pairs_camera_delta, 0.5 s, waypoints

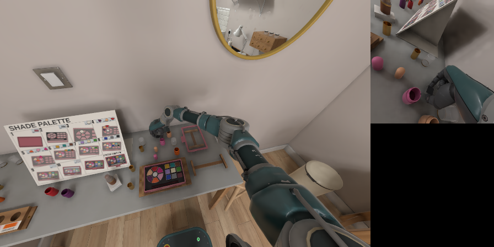R -172 79 773, -1 69 72, -100 -4 3, 10, tips 15 28 124, 15 63 126, 7 44 73, -10 40 65, -21 39 59. Base. Camera 628, 0 -69 -72

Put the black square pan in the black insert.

position x=+1 y=-20 z=-23 rotation rx=-0.1 ry=+0.0 rz=-0.7 grip=-4 thumb thumb_x=+0 thumb_y=+3 thumb_z=+0 index index_x=+0 index_y=-2 index_z=-1 middle middle_x=+0 middle_y=+0 middle_z=-1 ring ring_x=+0 ring_y=+0 ring_z=-2 little little_x=+0 little_y=+0 little_z=-1
